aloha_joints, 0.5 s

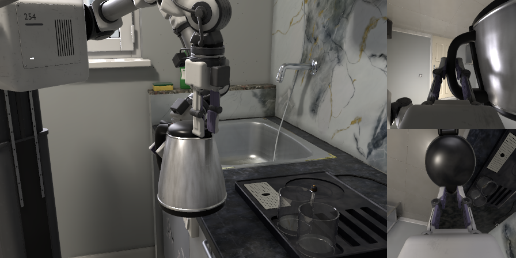R joints 114 -13 48 9 -67 28, 703 -101 273, -6 5 -100, 35 94 3, 24. L joints 110 -17 80 -111 64 30, 543 -42 182, -28 -73 -62, 93 -37 3, 20. Torso joints 790. Camera 1056 -725 470, -50 82 -27, 85 52 -1
[1.923, -0.289, 1.402, -1.939, 1.115, 0.520, 0.21, 1.983, -0.227, 0.843, 0.165, -1.176, 0.494, 0.25, 0.790]

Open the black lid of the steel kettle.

[1.931, -0.290, 1.411, -1.929, 1.110, 0.497, 0.00, 2.015, -0.234, 0.881, 0.166, -1.159, 0.503, 0.14, 0.790]
